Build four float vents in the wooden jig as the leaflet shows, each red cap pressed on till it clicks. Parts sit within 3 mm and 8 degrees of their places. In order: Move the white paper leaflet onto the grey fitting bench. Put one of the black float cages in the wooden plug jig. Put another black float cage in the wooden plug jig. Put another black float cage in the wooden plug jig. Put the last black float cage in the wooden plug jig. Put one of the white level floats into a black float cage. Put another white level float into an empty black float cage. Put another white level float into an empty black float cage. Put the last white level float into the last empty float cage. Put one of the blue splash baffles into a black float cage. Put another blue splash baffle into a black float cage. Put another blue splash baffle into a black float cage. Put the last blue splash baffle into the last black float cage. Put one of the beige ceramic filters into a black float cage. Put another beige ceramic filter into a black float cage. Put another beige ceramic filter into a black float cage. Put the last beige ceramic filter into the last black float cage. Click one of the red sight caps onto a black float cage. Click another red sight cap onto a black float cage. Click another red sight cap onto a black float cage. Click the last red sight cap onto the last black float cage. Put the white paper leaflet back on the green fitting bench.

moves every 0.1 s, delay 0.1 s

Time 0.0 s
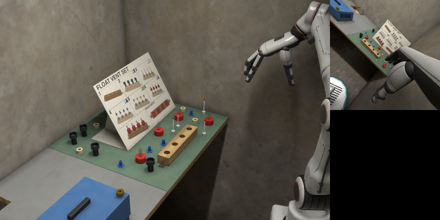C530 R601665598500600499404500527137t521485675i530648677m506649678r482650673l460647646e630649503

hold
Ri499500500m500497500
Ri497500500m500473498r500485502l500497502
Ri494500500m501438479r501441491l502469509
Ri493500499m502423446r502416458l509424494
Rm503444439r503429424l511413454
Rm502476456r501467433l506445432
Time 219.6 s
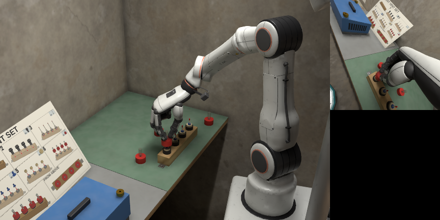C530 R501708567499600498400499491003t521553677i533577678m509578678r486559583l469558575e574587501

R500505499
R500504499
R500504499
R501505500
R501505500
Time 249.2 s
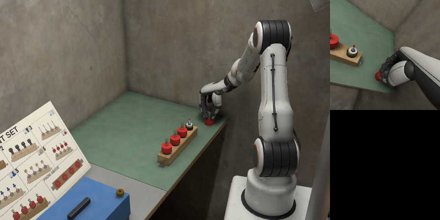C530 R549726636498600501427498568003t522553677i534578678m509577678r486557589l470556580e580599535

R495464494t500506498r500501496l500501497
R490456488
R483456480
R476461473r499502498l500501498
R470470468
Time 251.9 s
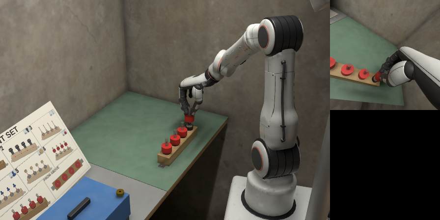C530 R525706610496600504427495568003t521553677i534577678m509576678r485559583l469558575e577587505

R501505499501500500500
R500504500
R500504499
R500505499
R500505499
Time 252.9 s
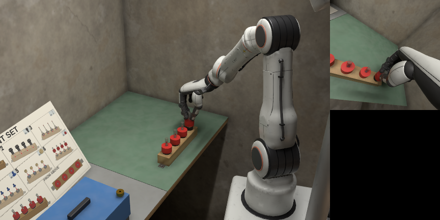C530 R525712610496600504427494568003t521553677i534577678m509576678r485559583l469558575e576588508

R500505499
R500505499
R500503499t499506498i499496498
hold
hold
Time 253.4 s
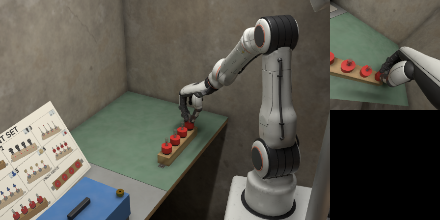C530 R525715610496600504427494568003t521553676i533577678m509576678r485559583l469558575e575588510

hold
R500501500t502510498i499496499m500495498r500501499
R500504500t502511497r500501498l500501499
R500506499r500501497l500501498
R500509499r500501497
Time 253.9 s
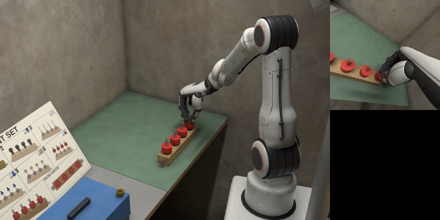C530 R525715610496600504427494568002t521554677i533577678m509576678r486560582l469559574e575589510

R500511499i499495498
R500513500
R500514500
hold
R499514499
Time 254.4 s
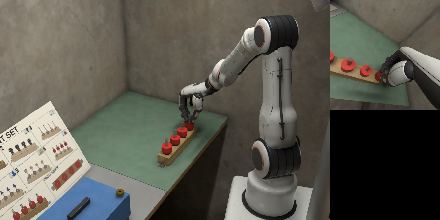C530 R525716610496600504427494568001t522555676i534578678m509576678r486561580l469559573e575589511

hold
hold
R499503500500500500500
R499505500t500507498i499496499m500496498
R499503499t500502499i500498499m500499499
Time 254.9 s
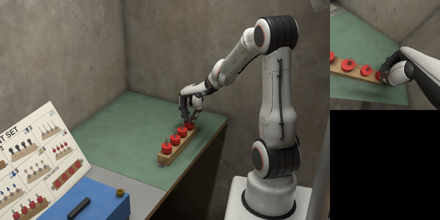C530 R525715610497600504427495568001t522554676i534578678m509576678r486561580l469559573e575589510

R500500499t500500499i500501500m500501500
R500499499t500499500i500502500m500501500
Rt500498500i500502500m500502500
Rt500498500i500503500m500503500
Rt500494500i500506500m500508500r500499502l500499502
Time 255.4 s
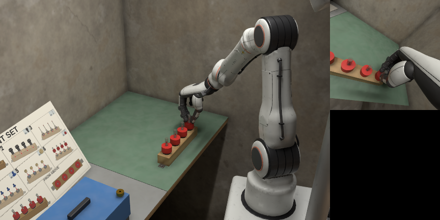C530 R525715610496600504427495568007t522552676i534580678m509579678r486561580l469559573e575589510

Rt500494500i500507500m500509500r500498506l500500504
Rt500496501i500505500r500498505l500499505
R500498499m500502500r500498510l501499505
R500489499r500499507l502496505
R499479499r500499506l501497505
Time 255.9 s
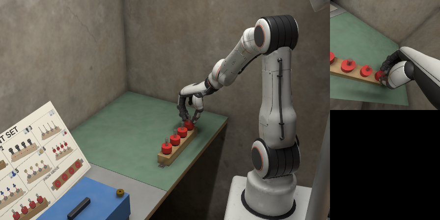C530 R525714610496600504427495568019t521546677i534587678m509587678r486557590l469557580e576588509

R498467496r500500503l501498504
R495460491
R488463478l501501502
R482473466
R478484460
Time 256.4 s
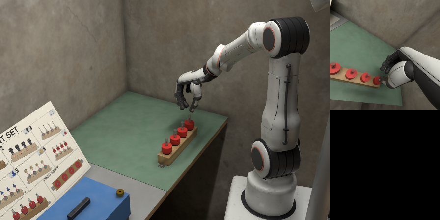C530 R520696601496600505427494568019t521546677i534587678m509586678r486557593l470555584e579586493

R478494461
R483504471
R490510483
R496508493
R499503498
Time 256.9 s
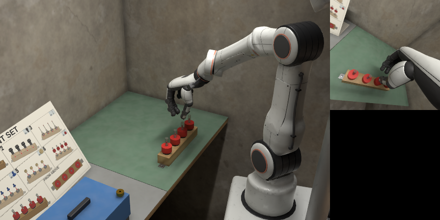C530 R513697588497600505427495568019t522546677i534587678m509586678r486557593l470556585e582586485

hold
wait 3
R500500500
hold
hold
R500500500 B504499500
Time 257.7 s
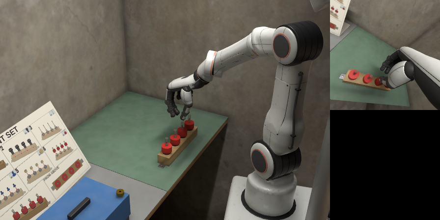C530 R513697588497600504427495568019t522546677i534587678m509586678r486557593l470556585e582586485

B515497500
B529493500
B542490500
B551488500
B553487500
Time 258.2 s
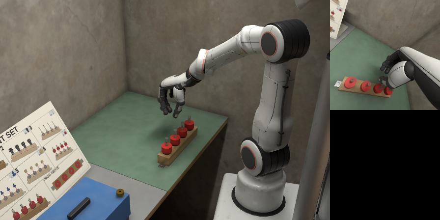C530 R503697594496600504427494568019t522546677i534587678m509586678r486557593l470556585e572586491

B550488500
B543490500
B530493500
R503498499500500501500 B514497500
R503498499
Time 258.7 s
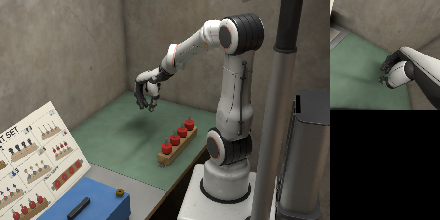C530 R479698607497600504427495568019t522546677i534587678m509586678r486557593l470556585e549586504

hold
hold
hold
hold
hold
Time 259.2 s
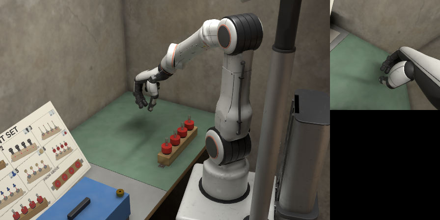C530 R480697607496600504427495568019t522546677i534587678m509586678r486557593l470556585e549586504

hold
R499489499t500496500i500503500m500504500
R497477497t500491500i500508500m500509500
R489465491499499499500
R480460485498498498500
